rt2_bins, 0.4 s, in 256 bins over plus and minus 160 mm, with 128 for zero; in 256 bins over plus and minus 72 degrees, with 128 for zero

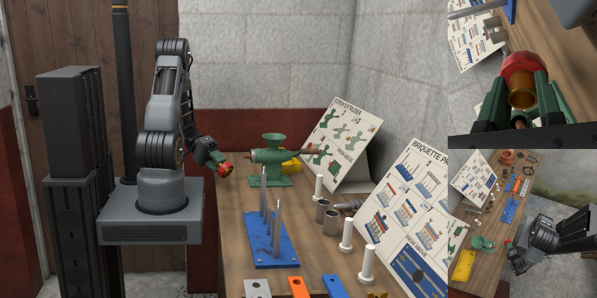R 230 223 895, 65 -64 -41, -28 30 -91, 30. Base. Camera 213 -995 1366, 3 95 -32, 100 -3 1

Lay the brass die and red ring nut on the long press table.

0 129 111 124 148 145 77 254 128 128 128
